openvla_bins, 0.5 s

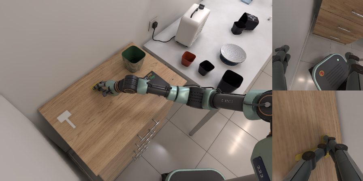R -201 2 998, -75 13 65, -42 -86 -31, 0, tips 0 25 138, 12 22 156, -12 26 156. L 188 721 804, -51 -6 86, 55 -79 27, 126, tips 0 75 145, 12 -74 147, -12 -74 147. Camera 1717, 6 -52 -85

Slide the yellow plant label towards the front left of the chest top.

132 137 122 128 128 128 0 128 127 129 128 128 127 128 122 128 128 128 128 128 128 128 255 128 128 128 128 128 128 128 128 128
